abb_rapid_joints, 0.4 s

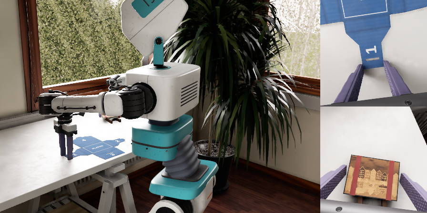R joints 81 42 -96 41 -103 58 -135, 665 -532 36, 32 -27 -91, -64 -76 0, 128. L joints 84 15 -101 75 -93 76 -47, 515 55 12, 1 0 -100, -95 30 -1, 49. Torso joints 295. Base. Camera -539 1219 695, 42 -86 -28, -89 -45 2
T_ROB_R: MoveAbsJ [80.6,42.1,-95.7,40.6,-103.0,58.3,-134.7], vmax, fine, tool0;
T_ROB_R: g_MoveTo 127.9;
T_ROB_L: MoveAbsJ [84.1,14.7,-101.4,74.6,-92.6,75.6,-46.7], vmax, fine, tool0;
T_ROB_L: g_MoveTo 48.9;
Set_torso [294.5];
Set_base [0.0,0.0,0.0];

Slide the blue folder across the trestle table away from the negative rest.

T_ROB_R: MoveAbsJ [80.6,42.0,-95.7,40.5,-103.1,58.2,-134.6], vmax, fine, tool0;
T_ROB_L: MoveAbsJ [85.3,23.3,-103.8,88.0,-94.0,74.4,-36.8], vmax, fine, tool0;
T_ROB_L: g_MoveTo 43.2;
Set_torso [295.5];
Set_base [-0.2,0.1,0.0];
